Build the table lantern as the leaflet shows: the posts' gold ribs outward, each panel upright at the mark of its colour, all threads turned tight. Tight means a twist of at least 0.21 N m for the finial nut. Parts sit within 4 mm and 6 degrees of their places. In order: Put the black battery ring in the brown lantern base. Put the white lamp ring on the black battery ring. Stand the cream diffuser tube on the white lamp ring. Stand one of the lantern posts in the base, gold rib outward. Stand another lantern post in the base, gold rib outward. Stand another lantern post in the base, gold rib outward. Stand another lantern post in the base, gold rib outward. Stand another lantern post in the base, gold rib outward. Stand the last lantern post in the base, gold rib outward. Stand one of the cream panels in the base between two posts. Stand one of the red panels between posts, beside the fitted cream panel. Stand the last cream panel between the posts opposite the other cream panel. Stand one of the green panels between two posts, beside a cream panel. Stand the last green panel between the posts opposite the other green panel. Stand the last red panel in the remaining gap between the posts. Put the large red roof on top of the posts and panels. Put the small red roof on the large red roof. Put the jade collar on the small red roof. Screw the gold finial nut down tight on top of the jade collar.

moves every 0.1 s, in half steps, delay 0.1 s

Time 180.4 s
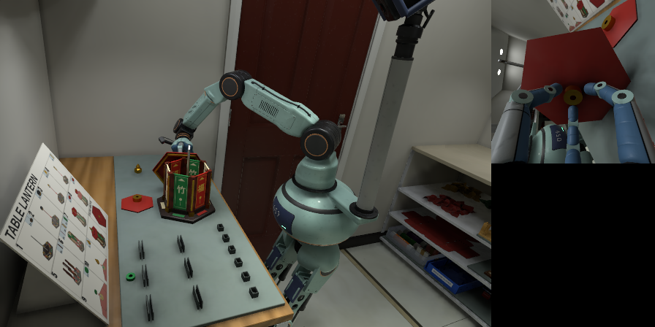C524 R457629522515527405511595529038t500473647i524514646m477514646e499551549

Rt500505500m504498500
Rt500505500i496498500m504497500
Rt500503500i496498500m504497500
Rt500500499i496498500m504497500
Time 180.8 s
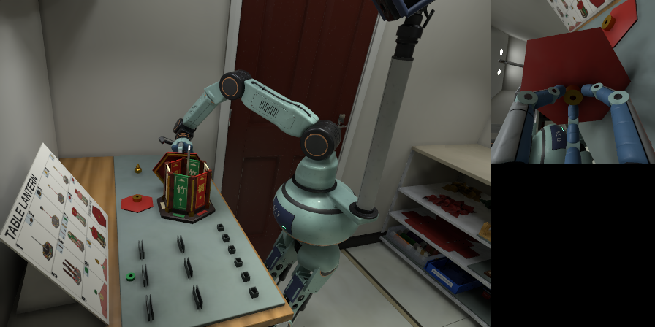C524 R457629522515527405511595529028t500478647i520512646m481511646e499551549

Rt500502499i499499500m501499500
Rt500513495i488493494m512493494
Rt500522490i476486485m524487485
Rt500527485i469482477m531482477
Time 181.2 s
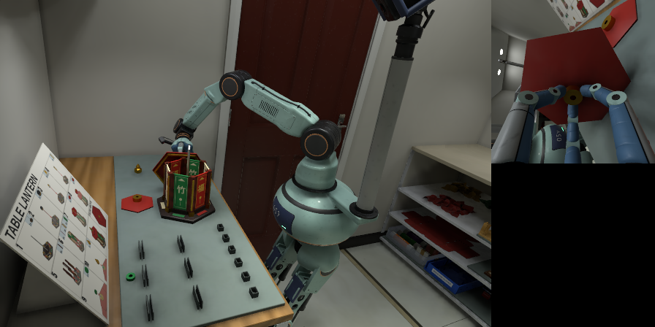C524 R457629522515527405511595529024t500480646i518511646m483510646e499551549

R500498500
R499490506
R499480513
R497472521m530483478
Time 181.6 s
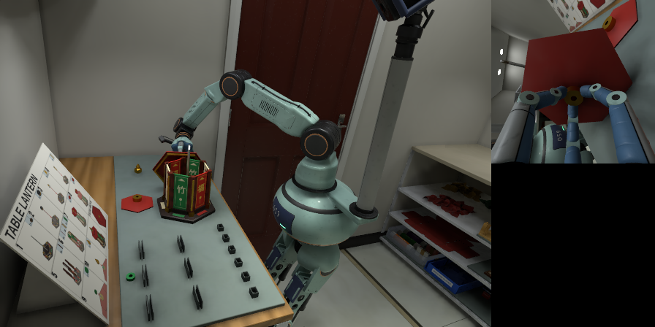C524 R456628523515527405511595529022t500482646i518510646m484509646e500551549

R497470525
R496474524
R497480518497500499500
R499486513
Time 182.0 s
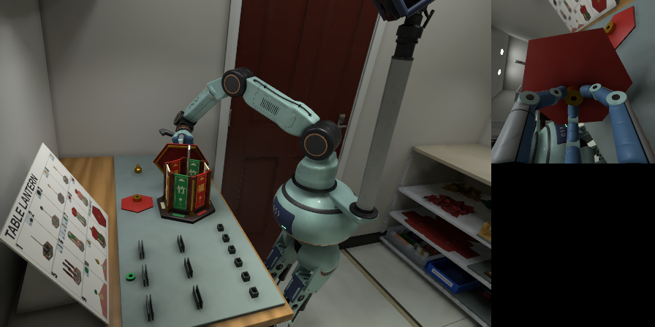C524 R456622528515528405511595529022t500482646i518510646m484510646e501549551

R498492508
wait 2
R500498500
hold
R500496500
